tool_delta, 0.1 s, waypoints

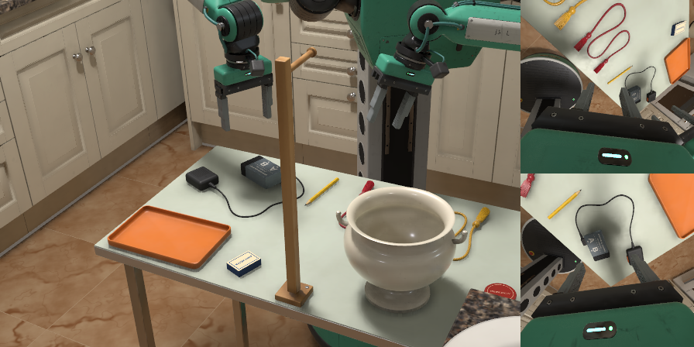R -70 668 1386, 0 100 0, -86 -1 -51, 88. L 209 661 1332, -37 93 -9, -90 -38 -20, 49. Camera 825, -3 50 86, 100 6 0

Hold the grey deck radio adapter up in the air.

R496484544500500492500 L461532524490501497487
